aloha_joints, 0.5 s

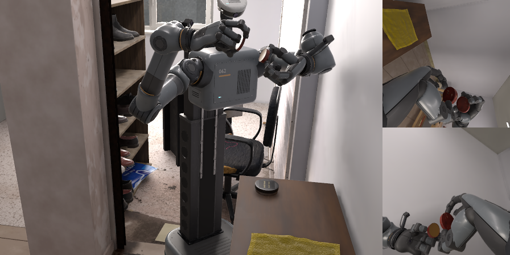R joints 39 63 20 99 94 -58 26, 604 -342 1443, 46 78 -43, 75 -8 66, 22, tips 16 20 107, 26 73 109, 6 45 64, -13 42 57. L joints 98 10 -41 42 132 -48 83, 629 -287 1406, -40 -82 42, -56 58 60, 19, tips 18 -22 109, 26 -69 110, 6 -45 64, -14 -43 56. Torso joints 689. Camera 1450 -1014 1631, -79 48 -37, 51 86 1
[1.709, 0.174, -0.711, 0.730, 2.304, -0.830, 1.444, 0.19, 0.018, -0.022, 0.109, 0.026, -0.069, 0.110, 0.006, -0.045, 0.064, -0.014, -0.043, 0.056, 0.677, 1.103, 0.357, 1.732, 1.647, -1.014, 0.457, 0.23, 0.016, 0.020, 0.107, 0.026, 0.073, 0.109, 0.006, 0.045, 0.064, -0.013, 0.042, 0.057, 0.689]

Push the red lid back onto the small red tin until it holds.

[1.876, 0.289, -0.955, 0.809, 2.133, -0.902, 1.726, 0.04, 0.022, -0.046, 0.097, 0.024, -0.048, 0.097, 0.006, -0.045, 0.064, -0.014, -0.043, 0.056, 0.577, 0.844, 0.459, 1.759, 1.741, -0.860, 0.420, 0.07, 0.019, 0.034, 0.104, 0.025, 0.059, 0.104, 0.006, 0.045, 0.064, -0.013, 0.041, 0.057, 0.689]
